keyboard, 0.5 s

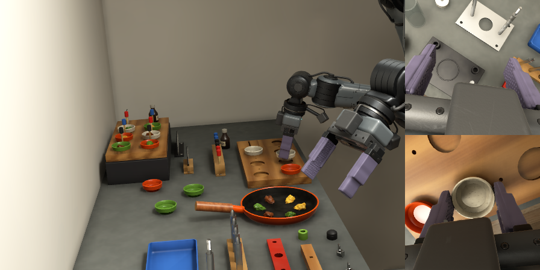R 204 617 1738, -23 97 6, 24 0 97, 57. L 187 403 976, -63 71 -32, -44 0 90, 94. Base. Camera 673, -2 30 95, 100 7 0

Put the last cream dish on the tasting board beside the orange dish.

R> a1 f7 x4
